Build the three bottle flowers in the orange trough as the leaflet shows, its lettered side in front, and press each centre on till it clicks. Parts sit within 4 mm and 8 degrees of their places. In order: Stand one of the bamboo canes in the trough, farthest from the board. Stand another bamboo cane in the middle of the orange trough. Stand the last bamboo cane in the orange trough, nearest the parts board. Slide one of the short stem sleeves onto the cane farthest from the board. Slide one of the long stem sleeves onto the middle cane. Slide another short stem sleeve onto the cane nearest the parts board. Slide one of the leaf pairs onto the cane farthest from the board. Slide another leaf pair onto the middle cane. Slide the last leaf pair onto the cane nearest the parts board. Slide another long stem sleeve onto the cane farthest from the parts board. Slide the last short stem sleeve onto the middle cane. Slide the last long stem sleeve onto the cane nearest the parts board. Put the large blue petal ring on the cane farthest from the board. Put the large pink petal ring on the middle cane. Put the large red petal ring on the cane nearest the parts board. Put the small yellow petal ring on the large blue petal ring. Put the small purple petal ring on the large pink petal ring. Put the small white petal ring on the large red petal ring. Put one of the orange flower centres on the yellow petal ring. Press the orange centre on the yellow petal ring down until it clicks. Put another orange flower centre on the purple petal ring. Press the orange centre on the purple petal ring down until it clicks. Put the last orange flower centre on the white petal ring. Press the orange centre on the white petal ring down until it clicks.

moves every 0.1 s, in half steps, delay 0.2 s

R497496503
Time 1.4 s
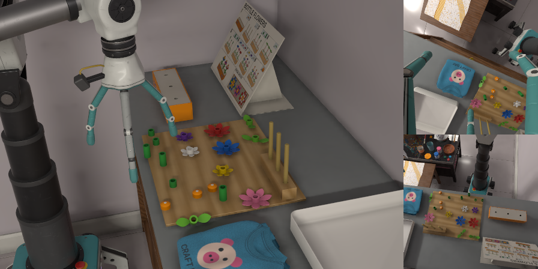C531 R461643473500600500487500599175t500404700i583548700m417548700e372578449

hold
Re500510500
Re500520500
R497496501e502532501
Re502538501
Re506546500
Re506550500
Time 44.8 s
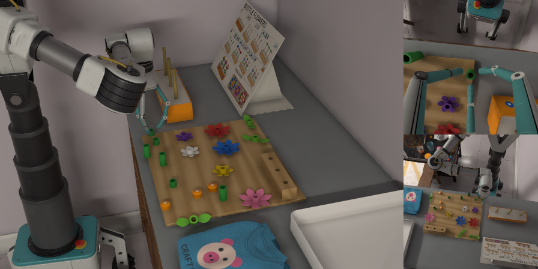C531 R449722626500600500519500598025t500481699i517510699m484509700e446641535

R497502503t500503500i498499500m503499500
Ri497498501m503499501
R497496503t500499500i500500501m499500500
R497484501t500503498i494497497m505496497
R499464504t500507497i489494495m511493495
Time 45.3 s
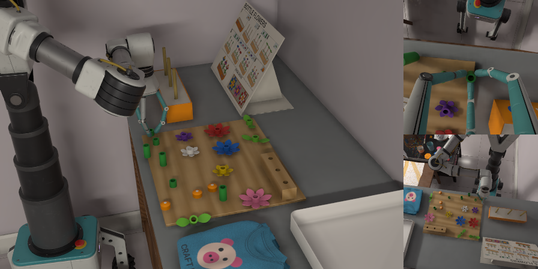C531 R449723626500600500519500598019t500485700i514508700m487508700e446641535

R501434509t500509497i488493495m512494496e516462502
R502406518i490494496
R500386532
R500378549t500507498
R503382570i490495497m511493496
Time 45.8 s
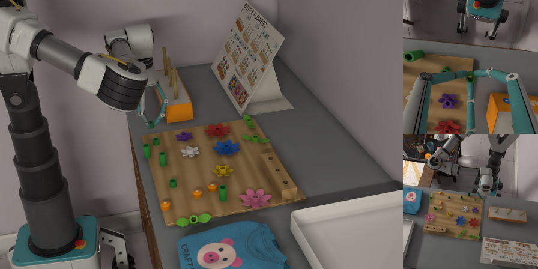C531 R449710628501600501519499598015t500486698i513507698m488507698e449634537

R505392586
R507406604
R507418614
R508430623
R507442630
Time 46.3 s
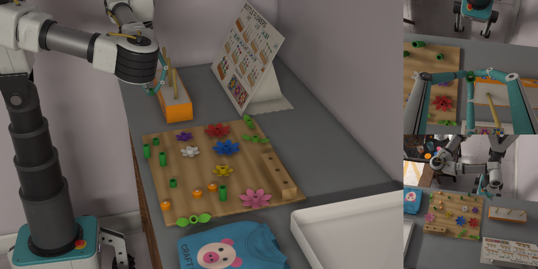C531 R451688646500600500519500598015t500485698i513507698m488507698e458624555

R508454634
R507464636500500500500
R509472637e493472628
R508478638i489496497
R510486639
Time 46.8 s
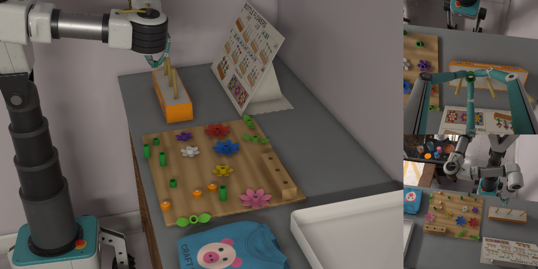C531 R453680670500600500519500598015t500485698i513507698m488507698e460618583

R508492638
R507498630
R507502619
R506504595
R504504568
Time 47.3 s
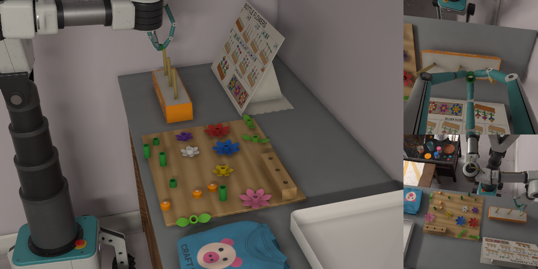C531 R456678698499600499519501598015t500486698i512507699m488506698e453614610

R501502537
hold
R499498504
hold
hold
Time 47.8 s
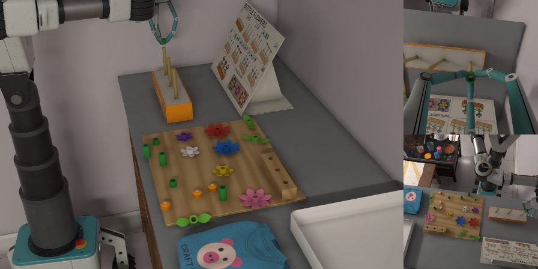C531 R457679710500600500519500598015t500486698i512507699m488506698e449614618

R498508499504500500500
R499516497
R500522496504500500500i490495496m512494495
R499524497
R498536499
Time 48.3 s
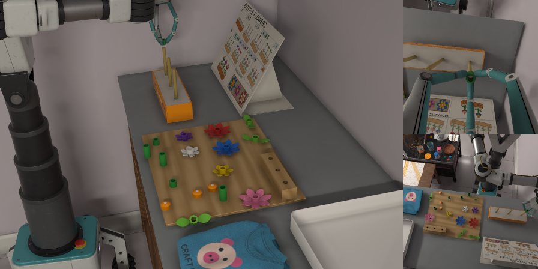C531 R457680710500600502519498598015t500486698i512507699m488506698e450616617

R498550499e498520499
R498566499
R498576499
R496586500
R496586500
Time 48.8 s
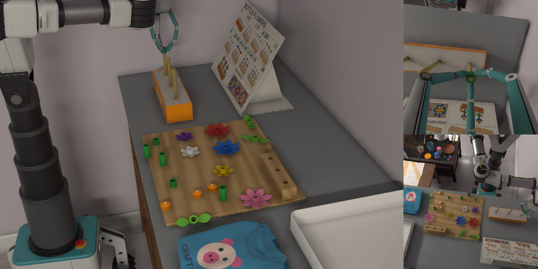C531 R457690710500600502519498598015t500486698i512507699m488507698e449621616

R497580501
R498570499
R498548499
R498528499
hold
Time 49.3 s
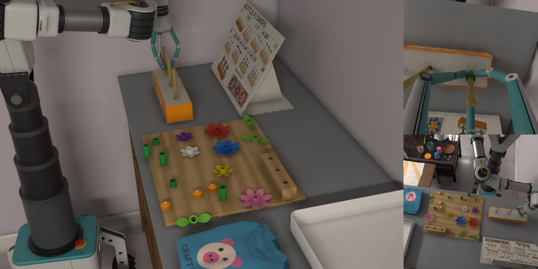C531 R457707710500600502518498598015t500486698i512507699m488507698e447629617

hold
R498500499
hold
hold
hold
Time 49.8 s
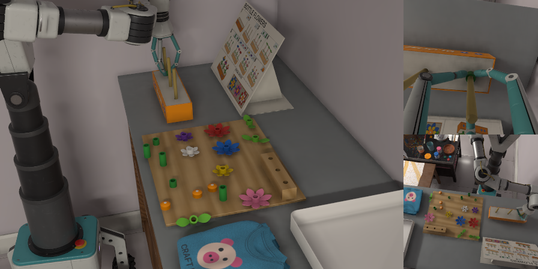C531 R457709710500600502519498598015t500486698i512507699m488507698e447630616

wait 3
Rt500503499i495498498m506496498
R498498499t500499500i500500501m500500501
Ri501500500m499500500
Rt500499500i501501500m499501500
Rt500498500i502501499m498501499
Rt500497500i502501500
Rt500491500i508505500m492505500
R498498499t500491501i509505501m491505501
Rt500493501m493505501
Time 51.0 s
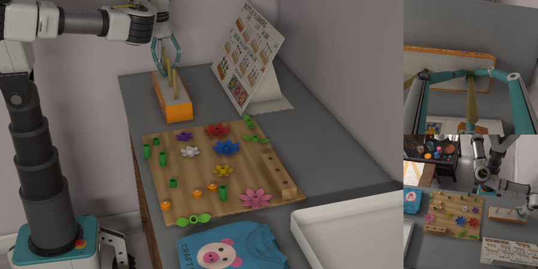C531 R457709709500600502519498598032t500477698i519511699m481511698e447630616

Rt500497501m496502501
Ri501501500
R498494499t500499500i501501500
R498484499
R498470499
R497446501
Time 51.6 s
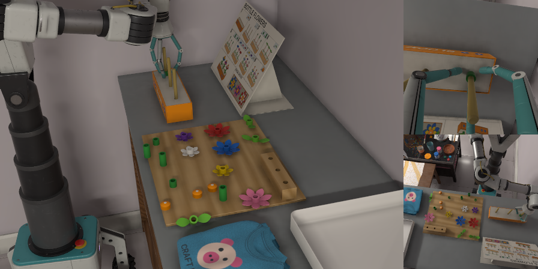C531 R457709709500600502518498598043t500472699i524514700m476514700e447630616

R497418501e511456498
R497394501e513444499
R498376499e514434497
R496378483500498500500e518440486
R493392457500496500500e527450463
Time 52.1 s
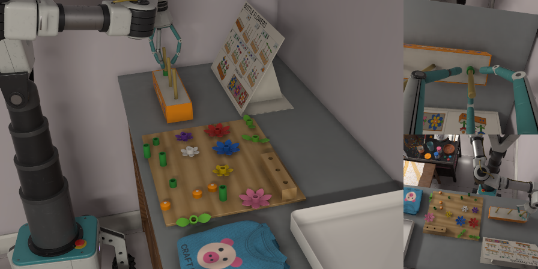C531 R457692709500600503519497598043t500472699i524514700m476514700e450621615

R492420422499494502500e536468428
R493446392497492501500
R492470372497490501500
R489486363498490499500
R488500360497488501500
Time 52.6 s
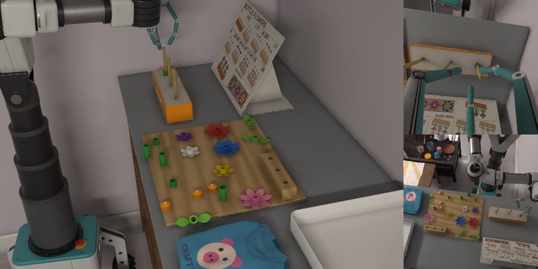C531 R456677696500600503515497599043t500472699i524514700m476514700e457615600

R488508360497488501500
R489514363497488501500
R488520365497490501500
R488524366497490501500e496512367
R489530369497490501500
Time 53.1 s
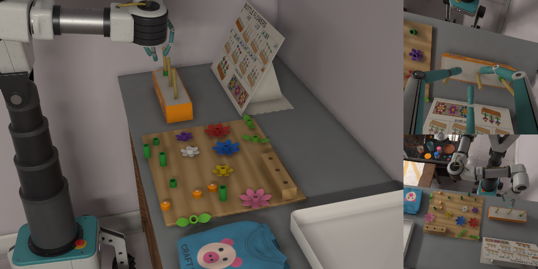C531 R454678667501600502507498600043t500472699i524514700m476514700e460618572

R489534369497490501500
R489538369497490501500
R488542371497490501500
R489546373497490501500
R488552375497490501500
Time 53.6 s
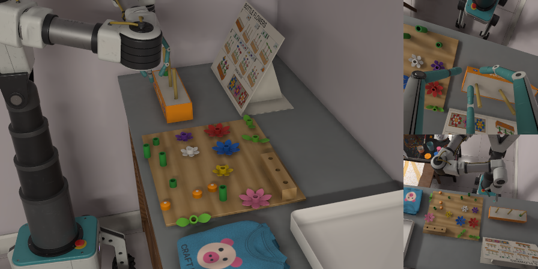C531 R452684639500600502499498600043t500472699i524514700m476514700e455622544

R490558378498490499500
R489566380496490499500
R489572384498490499500
R490574393497492501500
R492576405498492499500
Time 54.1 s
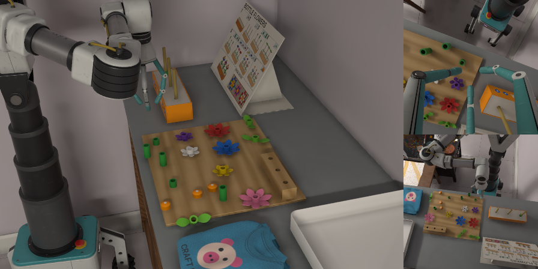C531 R450697613500600501492499600043t500472699i524514700m476514700e442627519

R494568422498494499500
R494556444
R496536466498498499500e469502469
R495520485e485496483
hold
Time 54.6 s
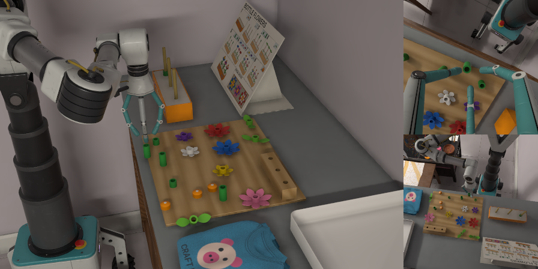C531 R449712595500600500488500599043t500472699i524514700m476514700e430630506

R497500501
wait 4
R499498504
hold
R499496504
hold
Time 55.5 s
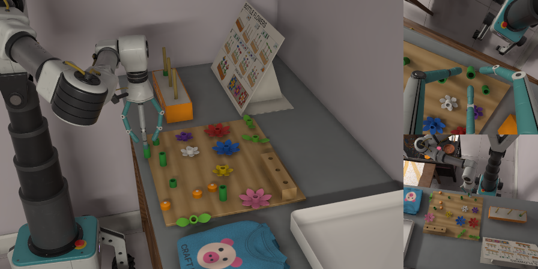C531 R449713594500600500487500599043t500472699i524514700m476514700e430629506

hold
hold
R497520501t500502500i497499500m503499500
R497542503t500508500i493496500m508496500
R497552503t500511500i490494500m511494500
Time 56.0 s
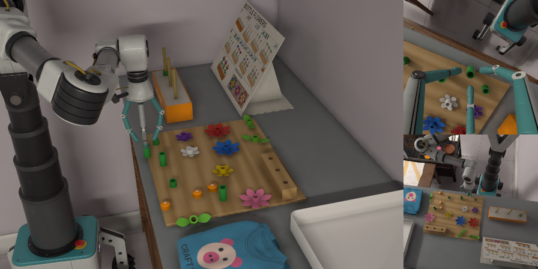C531 R449713594500600500487500599042t500472699i524514700m476513700e430629506

R499544502t500511500i490494500m510494500
R497526501t500503499i495497498m505497498
Rt500501500i499499500m501499500
Rt500502499i497498499m504498499
R499498502t500507499i491495498m509495498
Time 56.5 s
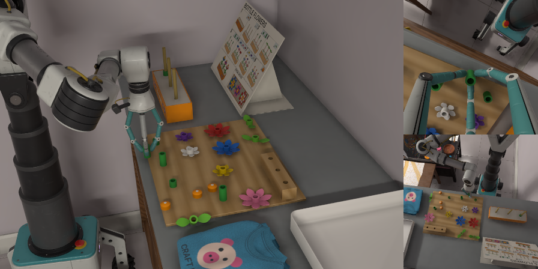C531 R448721594500600500487500599019t500483699i514508699m487507699e429633507

R499484504t500511497i486492495m514492495
R499464508t500511497m514492495
R502436522i487493495
R504414540m514492494
R508402568t500509497m514491494
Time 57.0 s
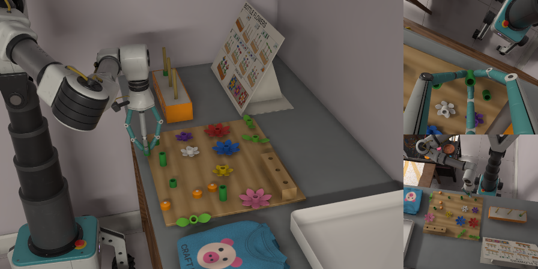C531 R449715596500600500487500599015t500486699i512506699m488507699e430632507

R510402590e568468567
R512408606
R513416615
R514424619
R514428624
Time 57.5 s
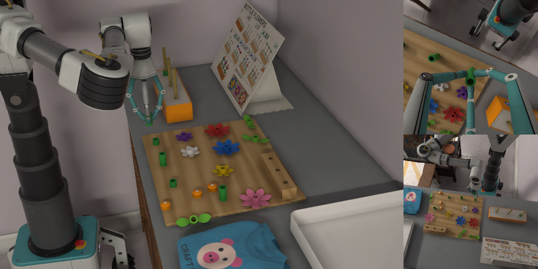C531 R452696615500600500487500599015t500486699i512506699m488507699e444626522

R515434626
R515440628
R516444631i486494495
R515446632e534468623
R516450635503500499500e526466626
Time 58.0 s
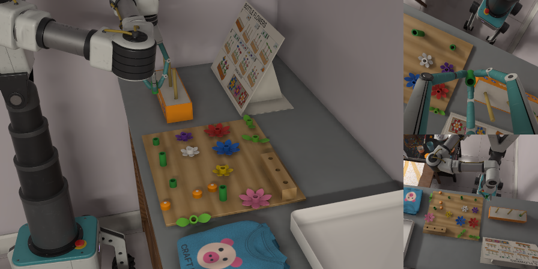C531 R455685638500600499487501599015t500486699i512507699m488507699e457621548

R516452635
R516458635
R517460633
R515468628
R514476617
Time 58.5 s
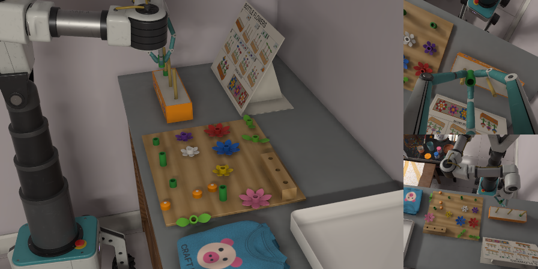C531 R460676666500600500487500599015t500486699i512507699m488507699e461615576

R509486592
R506494567
R503496537
hold
hold
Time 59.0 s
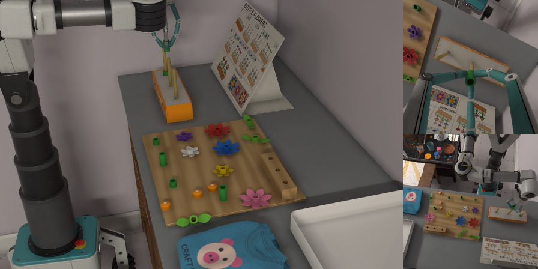C531 R462673685500600500487500599015t500486699i512507699m488507699e459612594

R499498502
hold
hold
R497512501
R498526499
R498534499
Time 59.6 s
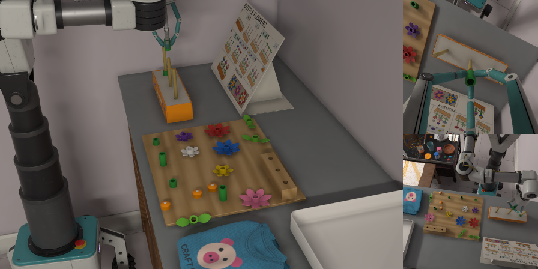C531 R463673685500600500487500599015t500486699i512507699m488507699e459612594

R497534501
R497528503
R497526503
R497534501
R497548501
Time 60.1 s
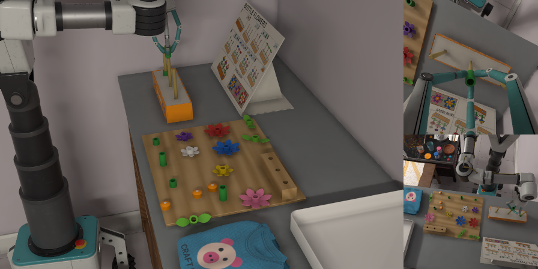C531 R463680685500600500487500599015t500486699i512507699m488507699e458616593

R497566501i486495495
R499578504e494536500
R497586503
R497588501
R497582501
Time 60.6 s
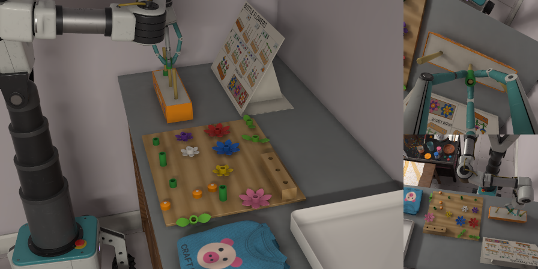C531 R463693685500600500487500599015t500486699i511507699m488507699e457623593

R497570501
R497548501
R497526501
hold
R499504502
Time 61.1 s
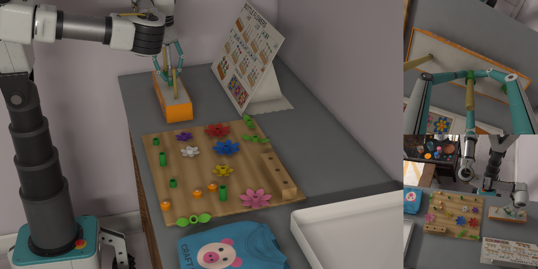C531 R463707685500600500487500599015t500486699i511508699m488507699e456630593

Ri487493495m515493494
hold
hold
Rt500506498i490495497m511494496
Rt500502499i496499499m504498499
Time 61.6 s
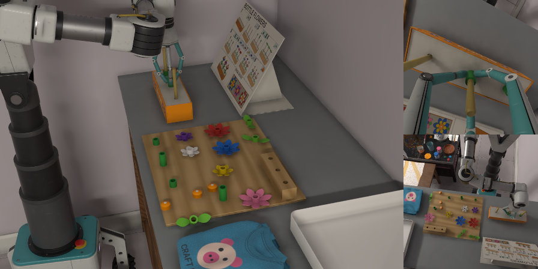C531 R463707685500600500487500599016t500485699i512507699m487507699e455630593

R497498501t500499500i500501500m499500500
Rt500499500i501501500m499501500
Rt500498500i502501500m499501500
Rt500498500i502501500m498501500
Rt500494500i505503500m495503500
Rt500490501i509505500m491505500
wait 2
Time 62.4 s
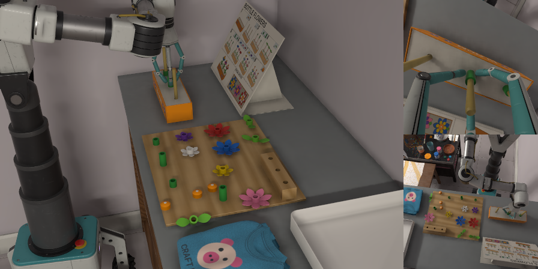C531 R463707685500600500487500599031t500478699i518511699m481511700e456630593

Ri502501500
Rt500499500
hold
R497496501
R497492501
R497478501
R497460501
R497430501
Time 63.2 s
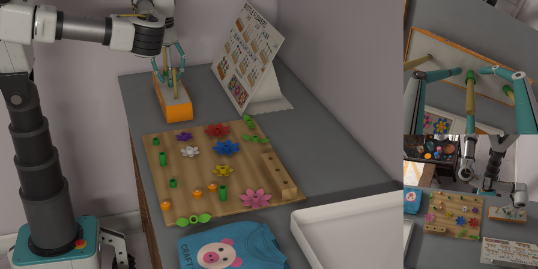C531 R463707685500600500487500599042t500473700i523514699m477514700e456629593

R497404501
R498382499e514434503
R497376492498500499500
R493386463
R489406429
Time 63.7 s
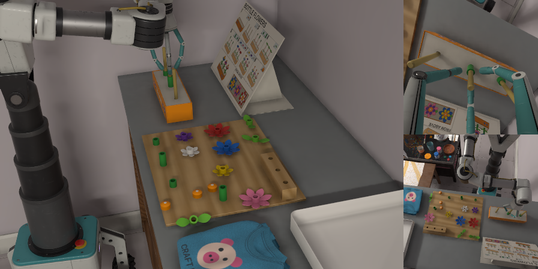C531 R463687685501600500487500599042t500473700i523514699m477514700e458619593

R487440396
R484468376
R483496367
R482514364
R483532367
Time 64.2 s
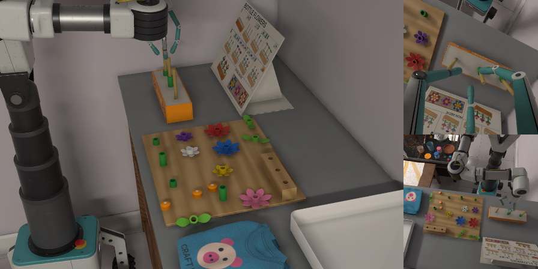C531 R461675668501600501487500599042t500473700i523514699m477514700e461615573

R484544371
R483558378e471530375
R485568385e465532381
R485580391e458536387
R486590398
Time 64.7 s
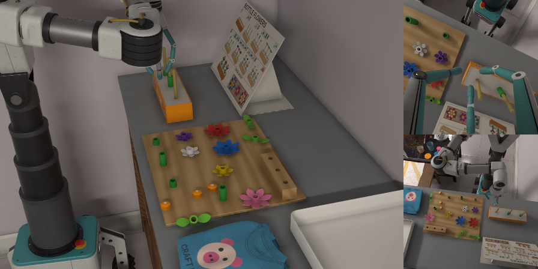C531 R458683640501600501487500599042t500473700i523514699m477514700e456621546

R487600407
R486606415
R487606428
R490600443
R493582458
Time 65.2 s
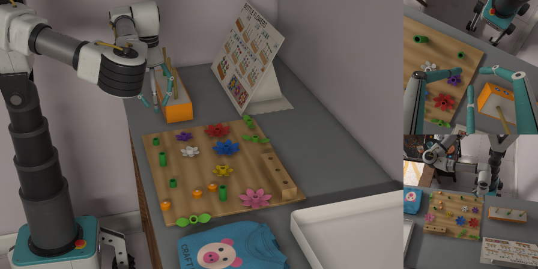C531 R455703619500600500487500599042t500473700i523514699m477514700e446630527

R496562473
R497536486500500500500
hold
hold
hold
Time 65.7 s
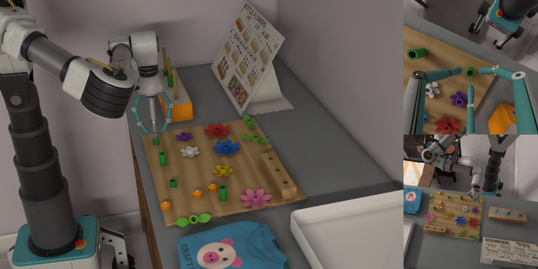C531 R454718612500600500487500599042t500473700i523514699m477514700e441636522

hold
R497516503t500506500i496497500m505497500
R497530503t500512500i491494500m510494500
R497532503t500512500i490494500m510494500
R499520502t500502499i497499499m503498499
R499510502t500507498i492495497m508495497
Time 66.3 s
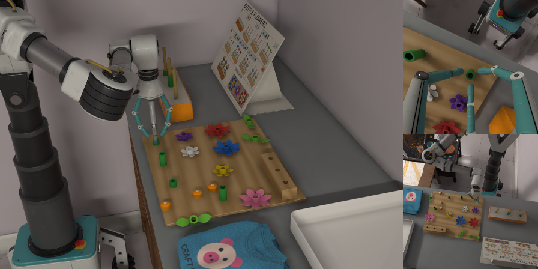C531 R454721612500600500487500599025t500482700i517510699m484509700e440638522

Rt500502500i497498500m502499500
Rt500504500i496498500m504498500
R497496501t500507497i492495497m508495497
R499484504t500511496i488492495m513492495
R499466508
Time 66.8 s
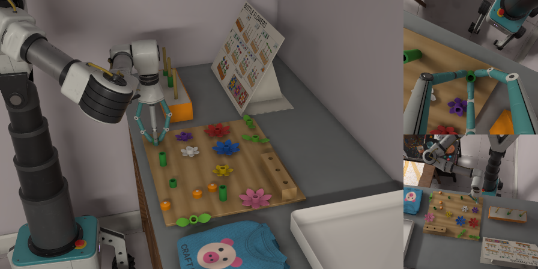C531 R454723612500600500487500599016t500485699i513508699m488507699e440638523

R504440523t500509497e520470510
R508420540m511492495
R515404560
R520398576
R522398588
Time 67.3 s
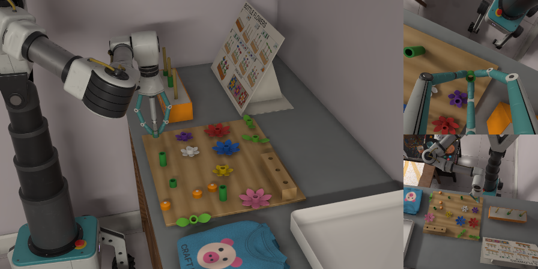C531 R455714616501600500487500599015t500486699i512507699m489507699e445633527

R523400595
R524406599
R527410603
R527416607
R529422608
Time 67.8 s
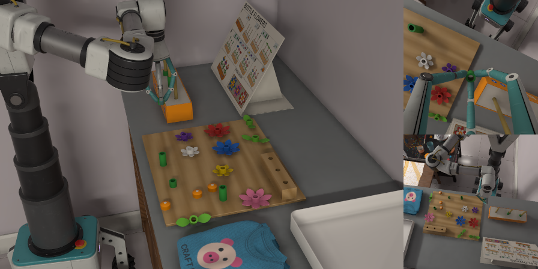C531 R460693634500600500487500599015t500486699i512507699m489507698e455625545

R527434607e524458599
R526448598
R520466581
R514482559
R506492534m510492496
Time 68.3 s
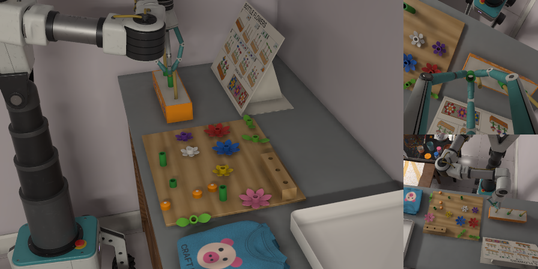C531 R467680655500600500487500599015t500486699i512507699m489507698e460617566

hold
hold
hold
R497500501
hold
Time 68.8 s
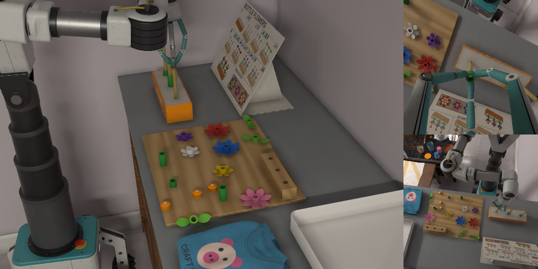C531 R468678661500600500487500599015t500486699i512507699m489507699e461616570

hold
R497500501
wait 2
R499508504
R500518504499500502500
R500522504
R501524503i488493495m510491495
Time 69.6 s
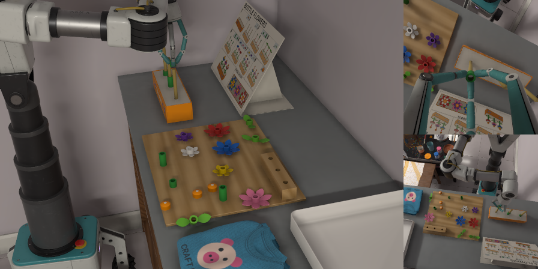C531 R468680661500600500487500599015t500486699i512507699m489507699e460617570

R499534502
R498548499
R496566499
R497578501
R497586501i490492496m511492496
